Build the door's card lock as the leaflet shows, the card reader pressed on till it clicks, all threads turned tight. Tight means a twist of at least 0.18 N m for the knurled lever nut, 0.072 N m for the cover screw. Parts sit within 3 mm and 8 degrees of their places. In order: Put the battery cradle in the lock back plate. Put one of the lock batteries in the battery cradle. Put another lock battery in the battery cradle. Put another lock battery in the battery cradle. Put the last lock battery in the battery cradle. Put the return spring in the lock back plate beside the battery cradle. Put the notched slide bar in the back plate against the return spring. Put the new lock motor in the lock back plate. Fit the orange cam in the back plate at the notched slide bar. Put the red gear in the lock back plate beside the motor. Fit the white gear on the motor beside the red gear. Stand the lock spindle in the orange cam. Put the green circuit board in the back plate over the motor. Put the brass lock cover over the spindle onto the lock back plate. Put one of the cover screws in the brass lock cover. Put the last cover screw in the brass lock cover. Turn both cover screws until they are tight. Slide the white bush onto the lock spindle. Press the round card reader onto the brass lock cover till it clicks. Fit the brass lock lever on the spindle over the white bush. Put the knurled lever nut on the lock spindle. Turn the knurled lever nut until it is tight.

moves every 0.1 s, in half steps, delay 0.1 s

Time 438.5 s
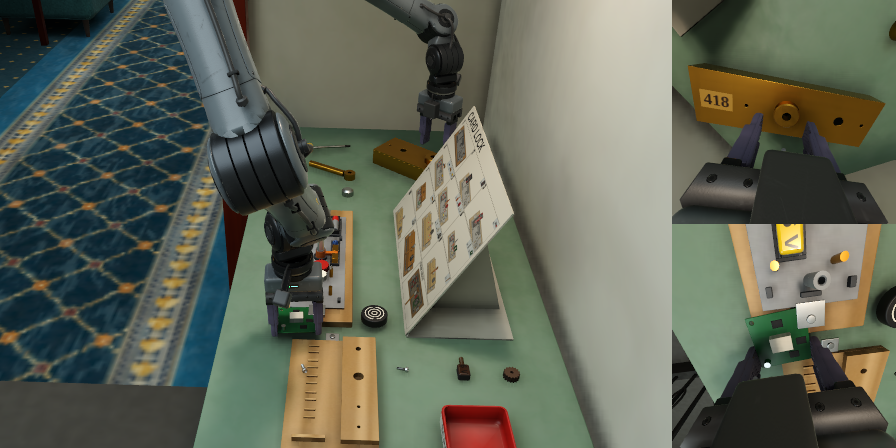C533 R484704487504600501600496502065e475587422 L562686633501600500425500566055e495580632

hold
hold
hold
R454500488497502510500
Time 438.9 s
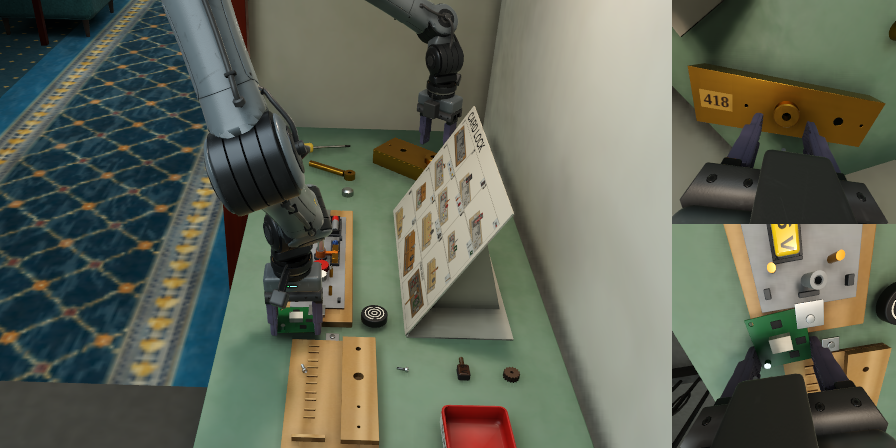C533 R483704487504600501600496499065e474587422 L562686633501600500425500566055e494580632

R471500486497490510500
R487500485496478507500
R501500485496472507500
R508500484496466507500
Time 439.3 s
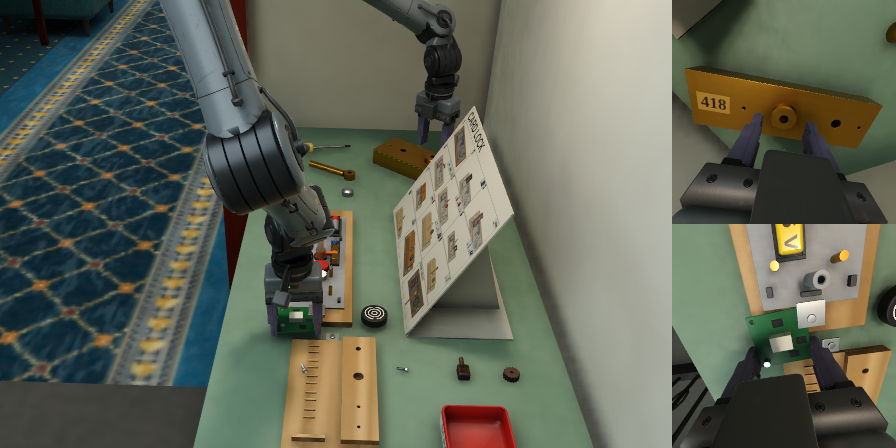C533 R483704486502600502600498504065e476587423 L560687633500600500425500566055e494580631

R513500484496460504500
R515500483495456502500
R519502485496458500490
R520502488496468498500
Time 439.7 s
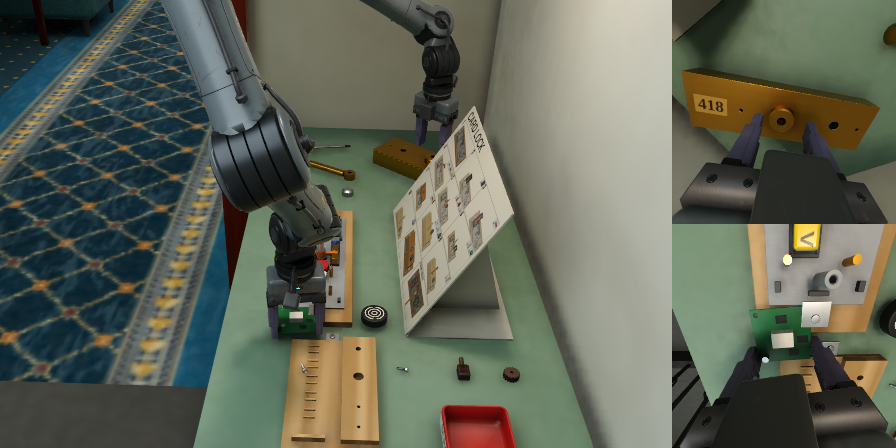C533 R484704485500600502598500518068e478586423 L559687633500600500425500566055e494580631

hold
hold
R517502493496484498500
hold
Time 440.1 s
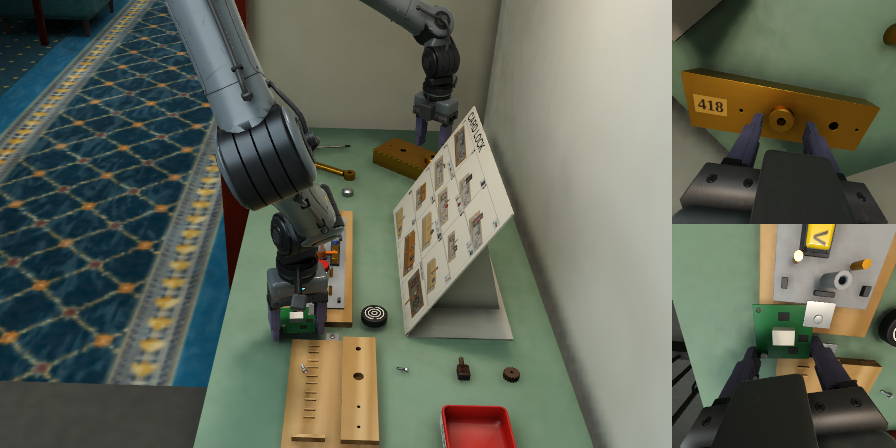C533 R484704485499600502597500525068e479585423 L559687633500600500425500566055e494580631

hold
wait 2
R509502496496494498500
R503502499496500498510
R500502500496500498507
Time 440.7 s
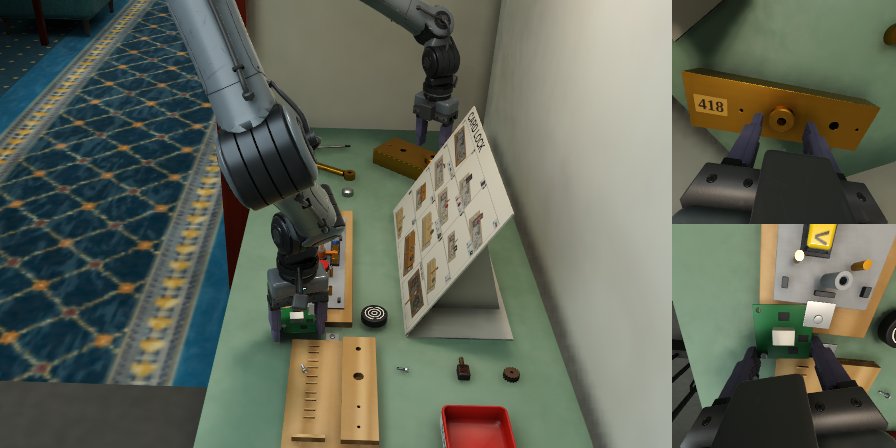C533 R484704485500600502596500526068e479585423 L559687633500600500425500566055e494580631

hold
hold
hold
R500500500500500500500
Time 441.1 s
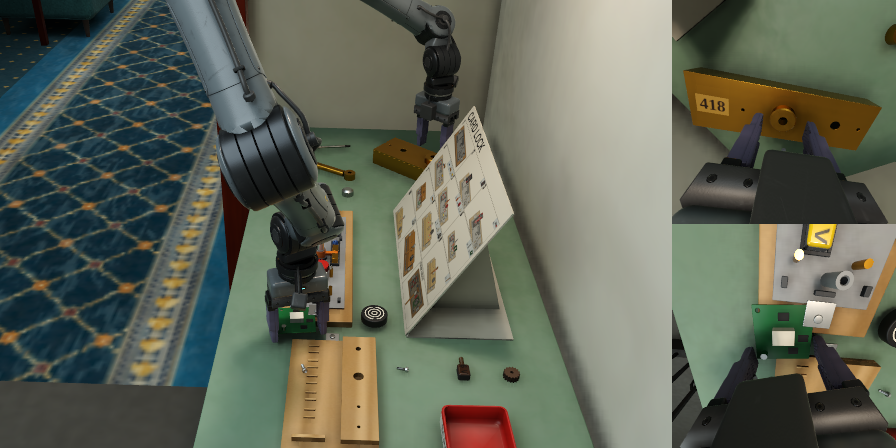C533 R484704485500600500597500526075e479586423 L560687633500600500425500566055e495580631

R500500500500502500500
R499500502500512500500
R498500504500520500500e496502500
R498500504500524500500
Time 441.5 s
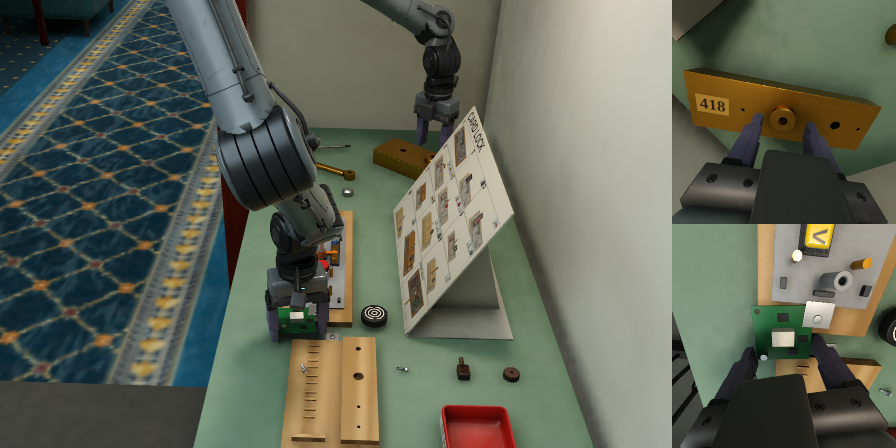C533 R484704485500600500597500522075e479586423 L560687633500600500425500566055e494580632

R498500504500524500500
R496500503500516500500
hold
hold
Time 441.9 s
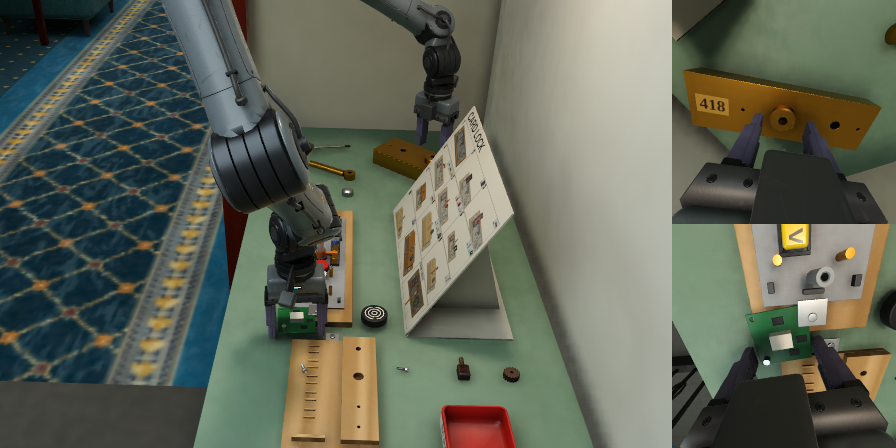C533 R484704486500600500600500507075e477587424 L560687633500600500425500566055e494580632

R500500500500500500481
hold
hold
hold
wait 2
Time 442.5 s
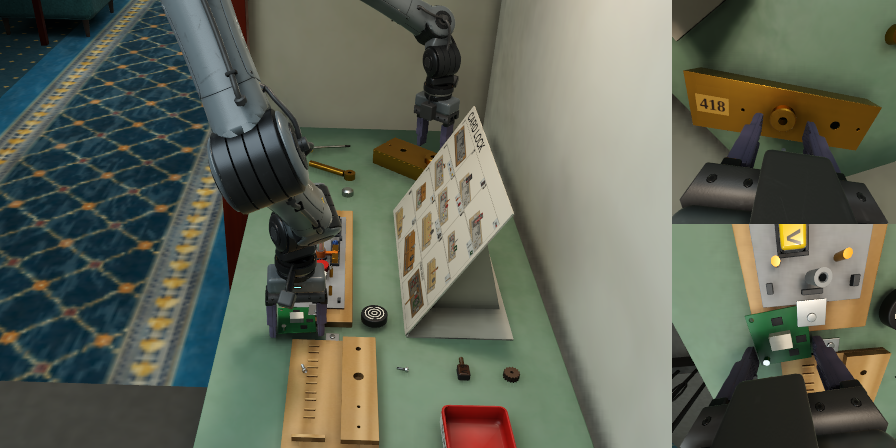C533 R484704486501600500600499506065e477587423 L560687633500600500425500566055e494580631

R503500499499498502500
R518500500499494502500
R535500502500486500500
R543500499500474500500
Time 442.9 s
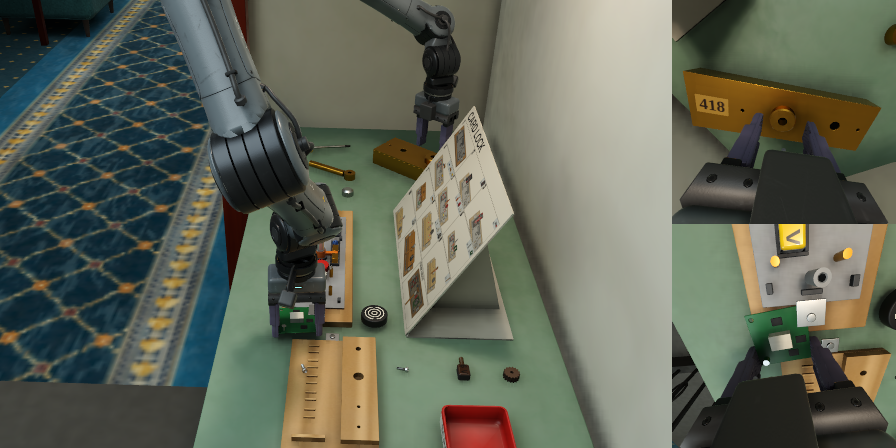C533 R484704486500600500600500507065e477587424 L559687633500600500425500566055e495580631

R551498496501464498500
R557498493499456493500
R562498488498454490500
R564496489498464490500
